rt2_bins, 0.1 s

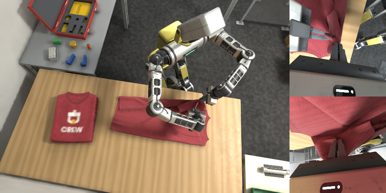R 395 -133 843, -50 50 -71, -70 -71 0, 4. L 378 -79 917, -26 -27 -93, -71 70 0, 3. Base. Camera 517 -652 2104, -29 22 -93, 58 82 1

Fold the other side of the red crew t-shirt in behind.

0 128 128 128 128 128 128 255 128 128 128 128 128 128 244 128 128 128
